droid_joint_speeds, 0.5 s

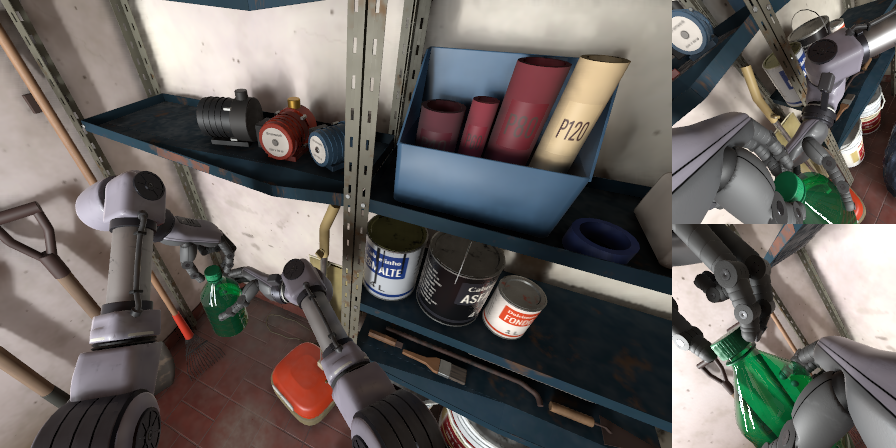R joints 59 -20 32 57 -53 3, 689 173 950, -25 90 -36, 96 27 0, 77, tips 16 1 125, 25 92 125, 5 94 125, -15 93 121, -37 87 110. L joints 71 -1 51 32 -105 -47, 690 166 1046, -9 1 -100, -46 88 5, 37, tips 15 -21 124, 23 -72 126, 5 -73 125, -11 -40 65, -27 -38 59. Torso joints 475. Base. Head -10 40. Camera 244 -15 1518, 75 -13 -64, -17 -98 0

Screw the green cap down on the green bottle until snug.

[0.01, 0.00, -0.02, 0.01, 0.01, -0.01, 0.35, 0.000, 0.000, 0.000, 0.000, 0.000, 0.000, 0.000, 0.000, 0.000, 0.000, 0.000, 0.000, 0.000, 0.000, 0.000, -0.43, -0.33, 0.72, -1.26, 0.26, 1.57, 0.62, 0.000, 0.000, 0.000, 0.000, 0.000, 0.000, 0.000, 0.000, 0.000, 0.000, 0.000, 0.002, 0.000, 0.000, 0.000, 0.000, 0.000, 0.000, 0.000, 0.00, 0.00]
